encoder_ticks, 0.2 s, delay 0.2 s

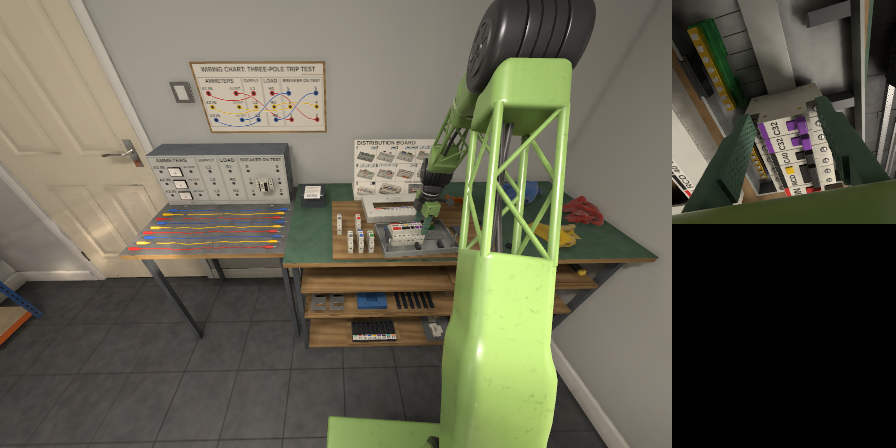R joints 7 36 109 0 35 73, 800 -95 78, 0 0 -100, -99 -16 0, 59. Torso joints 581. Base. Head 3 38. Camera 27 199 694, 78 4 -62, 6 -100 0
2132,2459,3288,2049,2445,2883,59,581,0,0,2048,2085,2485

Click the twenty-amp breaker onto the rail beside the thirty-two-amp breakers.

2083,2416,3295,2050,2481,2947,59,581,0,0,2048,2084,2485
